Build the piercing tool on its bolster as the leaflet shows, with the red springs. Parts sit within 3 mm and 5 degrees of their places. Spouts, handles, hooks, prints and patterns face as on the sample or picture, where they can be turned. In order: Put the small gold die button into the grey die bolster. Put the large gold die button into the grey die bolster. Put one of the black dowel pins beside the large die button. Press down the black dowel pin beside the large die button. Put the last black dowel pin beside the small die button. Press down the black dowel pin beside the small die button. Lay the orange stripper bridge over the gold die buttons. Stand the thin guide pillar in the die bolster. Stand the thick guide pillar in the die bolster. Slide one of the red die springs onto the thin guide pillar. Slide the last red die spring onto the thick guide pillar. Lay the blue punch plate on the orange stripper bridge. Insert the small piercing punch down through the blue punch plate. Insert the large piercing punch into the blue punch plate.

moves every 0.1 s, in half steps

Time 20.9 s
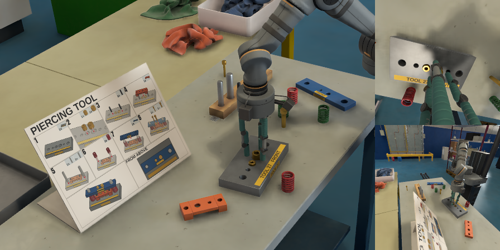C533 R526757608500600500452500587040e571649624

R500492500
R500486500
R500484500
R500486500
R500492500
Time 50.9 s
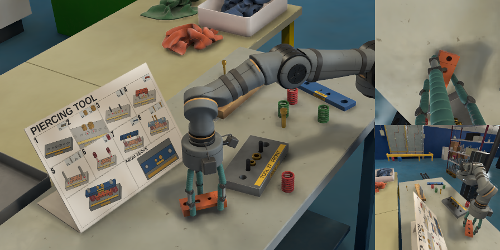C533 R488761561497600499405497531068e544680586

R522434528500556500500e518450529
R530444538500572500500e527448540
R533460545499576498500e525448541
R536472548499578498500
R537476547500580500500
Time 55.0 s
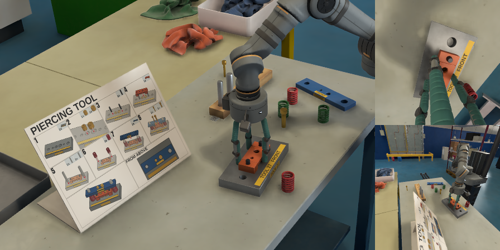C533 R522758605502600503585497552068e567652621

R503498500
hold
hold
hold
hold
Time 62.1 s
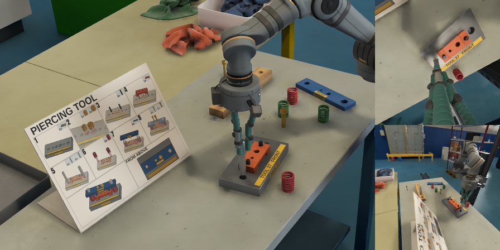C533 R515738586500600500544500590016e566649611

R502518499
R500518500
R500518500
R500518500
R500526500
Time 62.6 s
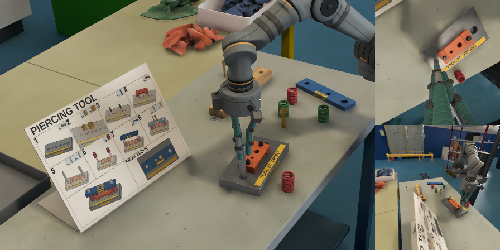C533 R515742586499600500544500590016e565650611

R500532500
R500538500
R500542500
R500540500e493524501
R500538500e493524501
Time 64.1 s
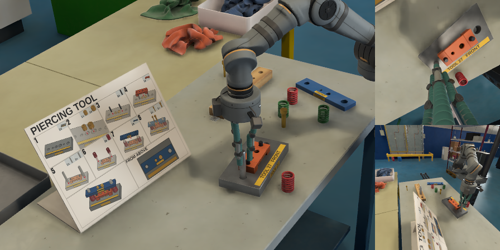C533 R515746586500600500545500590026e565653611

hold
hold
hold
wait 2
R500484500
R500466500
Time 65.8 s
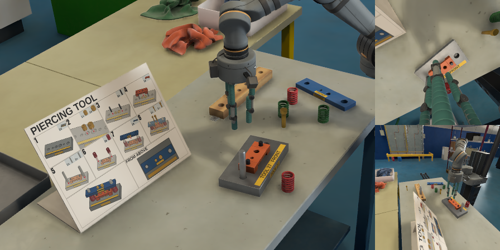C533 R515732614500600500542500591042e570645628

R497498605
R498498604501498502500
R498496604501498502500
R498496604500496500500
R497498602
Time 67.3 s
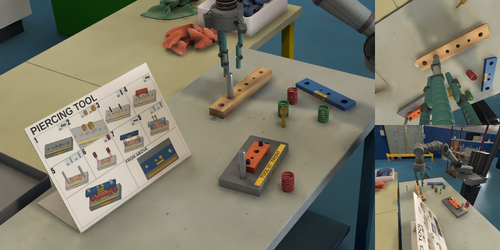C533 R513733690500600499536501593042e567656667

hold
hold
R497500500
hold
hold
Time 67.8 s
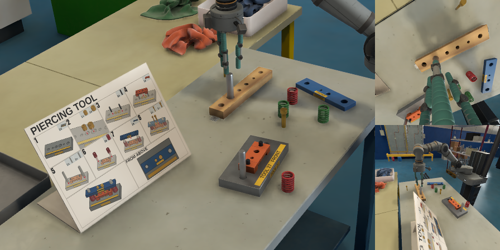C533 R513733691500600499536501593042e567656667

R500516500502500499500
R500532500
R500540500
R501540502
R502536499
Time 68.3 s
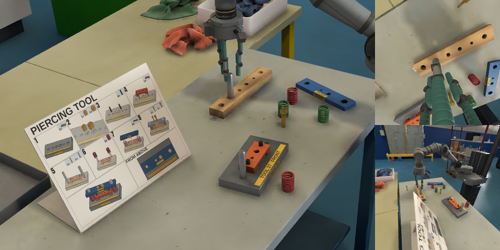C533 R513741691501600500536500593042e566658668

R500530500500500500468e505514506
R500520500
hold
R500502500
hold
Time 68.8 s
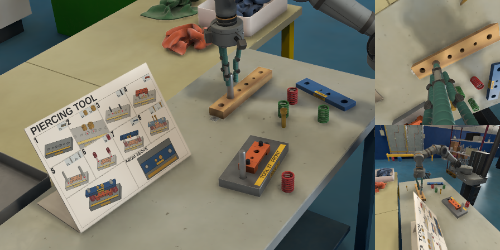C533 R513745691501600500536500593022e566661669

hold
R500484500
R500466500
R499448498
R501438494
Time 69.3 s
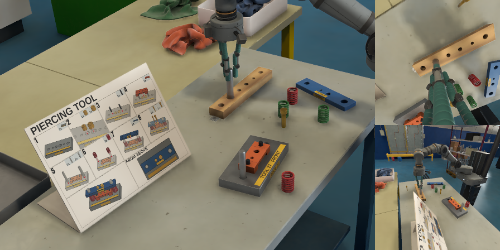C533 R513740691501600500536500593021e566659668

R505430481501496502500
R513430459500492500500
R523446433500490500500
R528470414500490500500
R532492405499490498500
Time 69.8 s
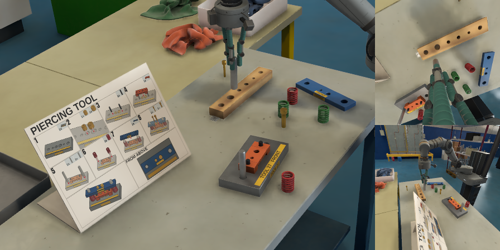C533 R517725678500600501530499595021e573648660

R532506403499490498500
R531516404499488498500
R531520404499488498500
R531522404499490498500
R532522405499490498500
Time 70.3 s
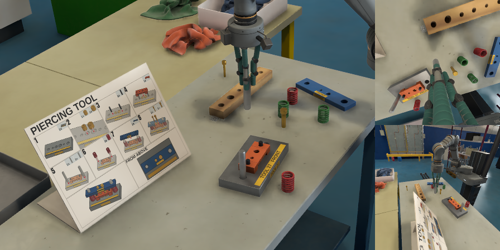C533 R525730652500600501520499598021e582640648

R532522405499488498500
R529522405497488500500
R529522411499492498500
R526518420499494498500
R519514441
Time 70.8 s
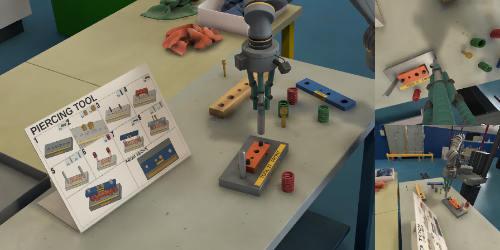C533 R533736628501600501512499599021e585638638

R513508462
R506502482
hold
hold
hold
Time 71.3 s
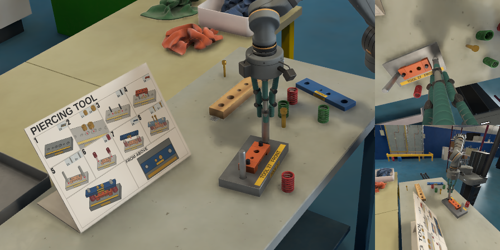C533 R534737623501600500511500599021e585637635

R500506500
R500514500
R502518499
R500518500
R500518500
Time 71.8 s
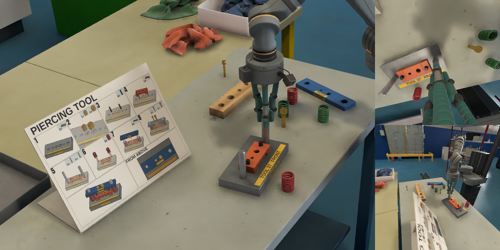C533 R534741623501600500511500599021e583639635

R500518500
R503524500
R503530500500500497500
R501534502e486520501
R501538502
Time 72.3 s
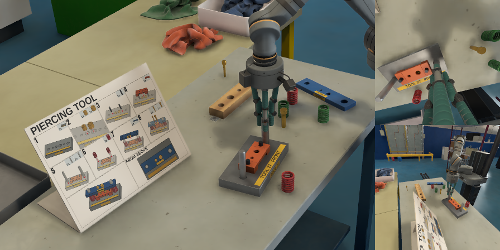C533 R534745622500600500511500599021e582640635

R503536500
R503534500
R503532500
hold
hold
R503522500
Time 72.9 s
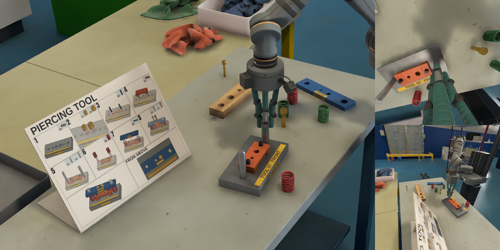C533 R534746623499600500511500599020e582641635

R503514500
R503504500
R503498500500500497515
R503496500500500497500
hold
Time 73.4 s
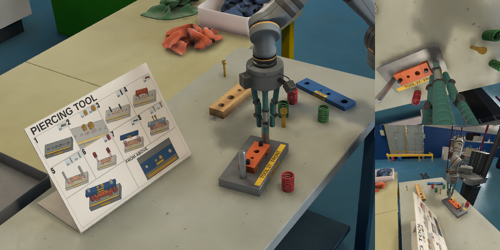C533 R535746622501600500511500599030e582641635

hold
hold
hold
hold
hold
R500482500
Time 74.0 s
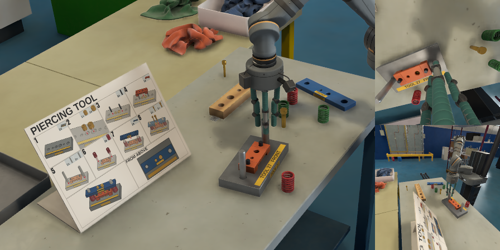C533 R535745623501600500511499599036e582641635

R500462500
R500444500
R502442493500500500518
R507466467
R514496438
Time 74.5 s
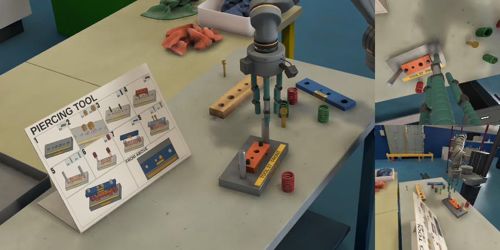C533 R536734618501600500511500599047e586637635

R520522413
R524536402
R526544398
R524544402498500501500
R524544404
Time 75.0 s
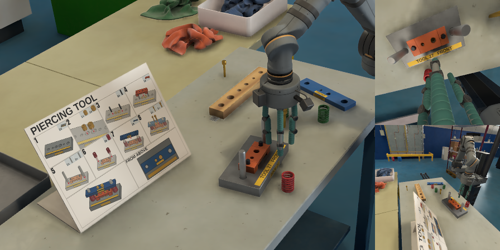C533 R542744592501600501511499599054e584639621

R521540414
R516530434
R511518456
R504508479
R501502494
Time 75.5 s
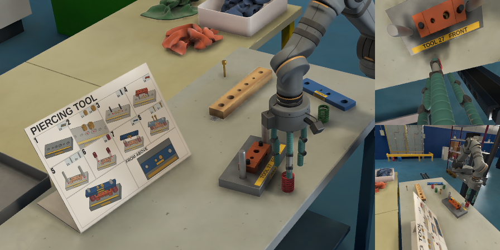C533 R545750579501600500511500599054e581643610

hold
hold
R500512500
R500524500498498501500
R499530498
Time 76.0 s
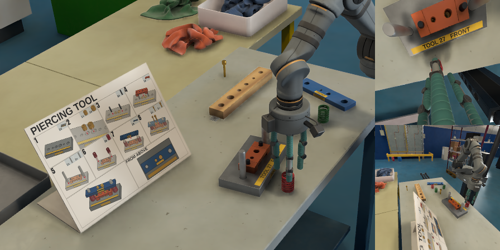C533 R545753579500600500510500599054e581644610

R498530501
R498528501
R500522500500500500467
R500514500
R500508500
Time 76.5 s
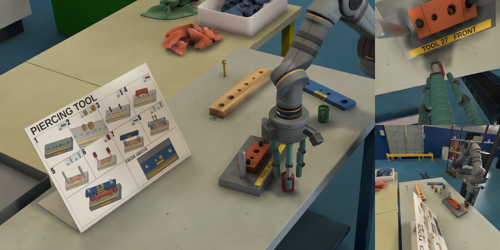C533 R544759579500600500510500599045e579647608

R500502500
hold
hold
hold
hold
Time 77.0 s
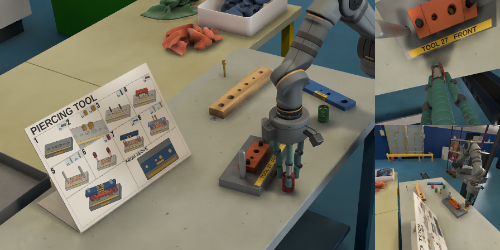C533 R544759579500600500510500599033e578647608

R500482500
R498460501
R487432503
R472414507
R450410511
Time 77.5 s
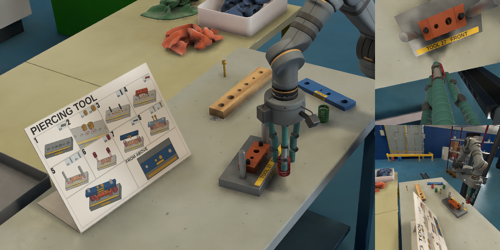C533 R540743580500600499510501599033e581642612

R434416517
R423422518
R418428519
R421444520
R428464516
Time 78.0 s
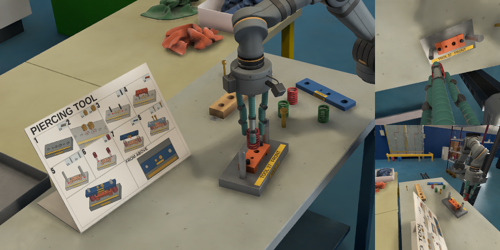C533 R520725585501600499510501599033e573642612

R450494511
R474516506
R490516503501502502500
hold
R500500500
hold
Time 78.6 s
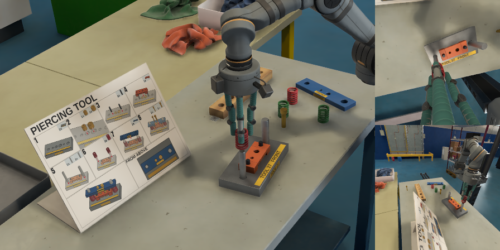C533 R515727586500600500511500599033e568645611

R500502500
R500508500
R502516499
R502522499
R500524500
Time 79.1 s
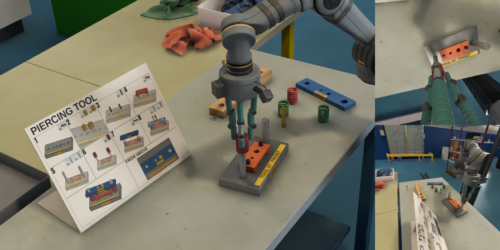C533 R515731586500600500511500599033e567646611

R500530500
R500538500
R500542500
R500546500
R500546500
